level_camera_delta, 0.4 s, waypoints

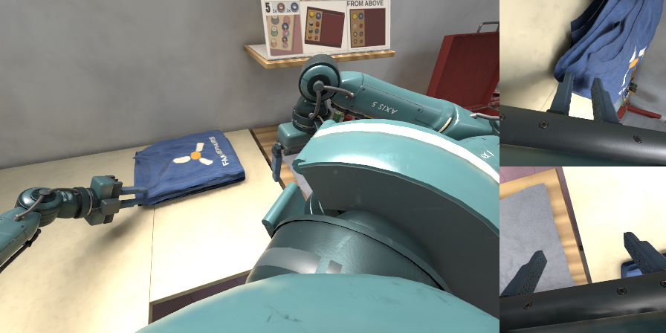R 116 323 345, 1 100 0, -95 1 -30, 106. L -313 447 371, 47 61 64, 36 -80 49, 25. Base. Head -56 42. Camera 1278, 0 67 74, 100 0 0

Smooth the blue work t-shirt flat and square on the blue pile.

R500500500 L501500502500500500503 B500500500 E501500
